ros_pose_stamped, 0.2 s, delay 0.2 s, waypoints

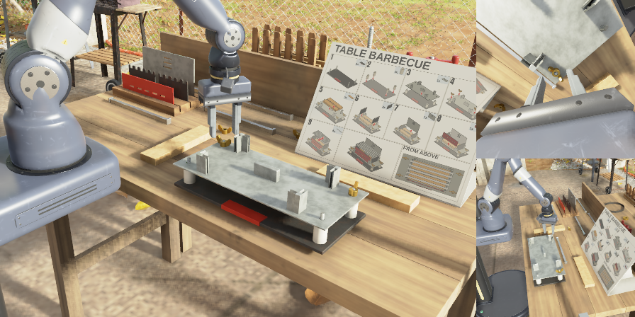R 412 -161 107, 0 0 -100, -88 48 1, 45. Base. Camera -414 -871 582, 70 56 -45, 63 -77 2
pose: {position: {x: 0.4116, y: -0.1609, z: 0.1070}, orientation: {x: 0.509, y: -0.861, z: -0.002, w: 0.001}}
gripper: {position: 0.0450}
base: {forward: 0.0000, left: 0.0000, turn_left: 0.000}

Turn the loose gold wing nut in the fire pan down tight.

pose: {position: {x: 0.4112, y: -0.1615, z: 0.0926}, orientation: {x: 0.479, y: -0.878, z: 0.000, w: -0.004}}
gripper: {position: 0.0460}
base: {forward: 0.0003, left: 0.0006, turn_left: 0.000}
